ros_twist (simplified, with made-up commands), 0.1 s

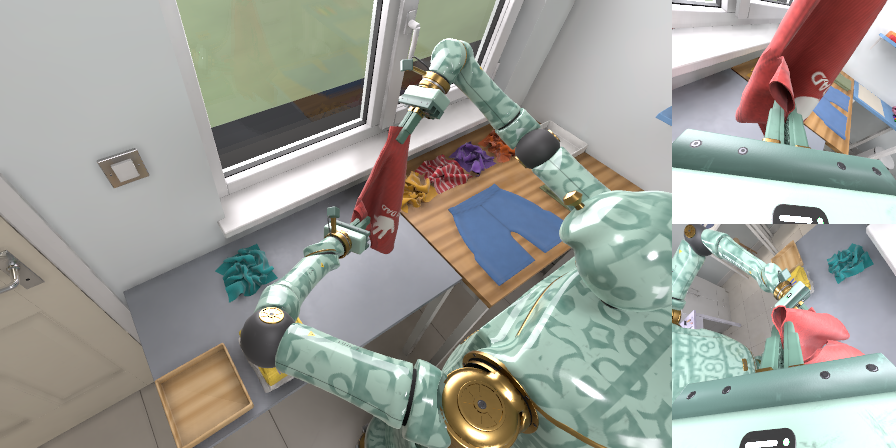R 557 -55 510, -20 75 -63, 91 -10 -41, 3. L 536 32 273, 34 -90 -28, -89 -41 21, 3. Base. Camera 89 470 1049, 49 -37 -79, -55 -83 5

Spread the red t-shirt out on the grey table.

right_twist: {linear: {x: -0.003, y: -0.032, z: -0.005}, angular: {x: 0.06, y: -0.13, z: -0.01}}
right_gripper: {position: 0.000}
left_twist: {linear: {x: 0.003, y: 0.044, z: 0.045}, angular: {x: 0.37, y: -0.01, z: -0.21}}
left_gripper: {position: 0.001}
cmd_vel: {linear: {x: 0.000, y: 0.000}, angular: {z: 0.00}}
